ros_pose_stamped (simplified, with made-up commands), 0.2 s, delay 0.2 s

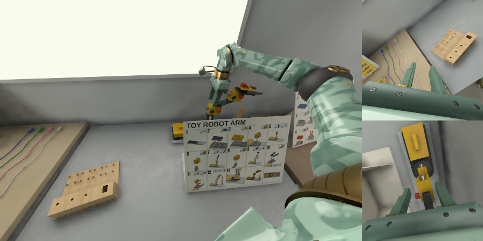R 552 -431 231, 5 10 -99, 92 -40 1, 58. L 513 422 286, 58 -41 -71, -82 -35 -46, 33. Base. Head -29 42. Camera 182 -41 561, 65 -37 -67, -49 -87 0
right_pose: {position: {x: 0.5521, y: -0.4314, z: 0.2308}, orientation: {x: -0.835, y: -0.547, z: -0.049, w: 0.025}}
right_gripper: {position: 0.0575}
left_pose: {position: {x: 0.5132, y: 0.4215, z: 0.2863}, orientation: {x: -0.726, y: 0.572, z: -0.382, w: 0.018}}
left_gripper: {position: 0.0326}
base: {forward: 0.0000, left: 0.0000, turn_left: 0.000}
head: {pan: -0.513, tilt: 0.731}

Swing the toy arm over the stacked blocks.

right_pose: {position: {x: 0.5276, y: -0.3853, z: 0.3072}, orientation: {x: -0.882, y: -0.468, z: -0.059, w: -0.021}}
left_pose: {position: {x: 0.5134, y: 0.4216, z: 0.2861}, orientation: {x: -0.726, y: 0.572, z: -0.382, w: 0.018}}
head: {pan: -0.512, tilt: 0.732}
